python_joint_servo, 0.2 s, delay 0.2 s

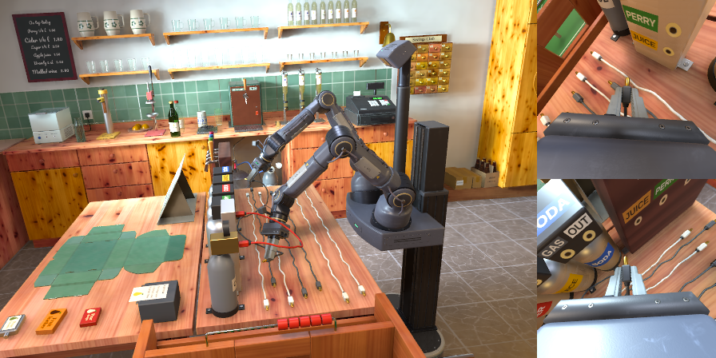R joints -3 29 6 96 -70 41 88, 604 -248 195, 56 -25 -79, -55 -82 -13, 15. L joints -5 47 -4 93 -82 53 90, 584 307 80, 34 58 -74, 54 -77 -35, 15. Torso joints 496. Base. Camera 688 1578 823, -9 -94 -33, -99 11 -5
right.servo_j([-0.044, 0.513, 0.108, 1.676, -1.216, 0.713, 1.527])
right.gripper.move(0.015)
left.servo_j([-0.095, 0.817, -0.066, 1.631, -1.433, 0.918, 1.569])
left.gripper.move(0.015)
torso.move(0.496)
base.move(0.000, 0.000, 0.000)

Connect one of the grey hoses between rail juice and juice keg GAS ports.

right.servo_j([-0.143, 0.553, 0.217, 1.629, -1.134, 0.781, 1.288])
right.gripper.move(0.000)
left.servo_j([-0.134, 0.875, -0.109, 1.614, -1.586, 0.897, 1.419])
left.gripper.move(0.000)
